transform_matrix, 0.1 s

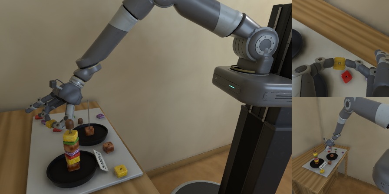R 823 13 76, 49 41 -77, 75 -65 12, 29, tips 0 -29 157, 30 107 170, 0 23 159, -30 108 170. Base. Camera 548 671 443, -13 -93 -35, -99 11 7
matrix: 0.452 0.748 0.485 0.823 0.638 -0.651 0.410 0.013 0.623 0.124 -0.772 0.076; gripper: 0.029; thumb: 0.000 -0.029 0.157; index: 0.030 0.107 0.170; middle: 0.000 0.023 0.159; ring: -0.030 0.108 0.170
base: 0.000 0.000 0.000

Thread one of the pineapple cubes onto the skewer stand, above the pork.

matrix: 0.511 0.682 0.523 0.802 0.586 -0.721 0.369 0.003 0.629 0.118 -0.769 0.119; gripper: 0.014; thumb: 0.000 -0.024 0.156; index: 0.030 0.100 0.175; middle: 0.000 0.016 0.157; ring: -0.030 0.100 0.175
